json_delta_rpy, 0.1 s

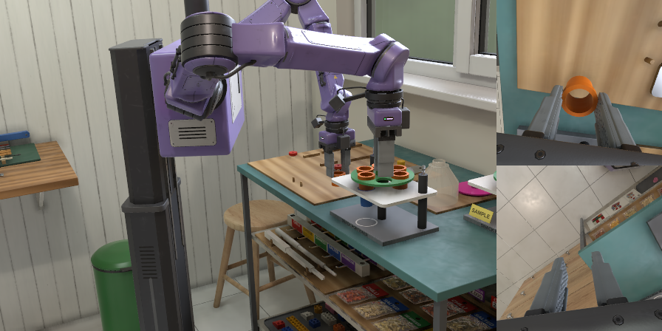R 455 -355 266, 0 0 -100, -6 100 0, 32. L 388 200 78, 0 0 -100, 88 48 0, 41. Base. Camera 324 -1486 634, -11 95 -30, 99 10 -7

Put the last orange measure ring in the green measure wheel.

{"left": {"position": {"x": 6.3, "y": -15.7, "z": 16.4}, "rotation": {"roll": -0.1, "pitch": 0.0, "yaw": -2.3}, "grip": 0.01}}
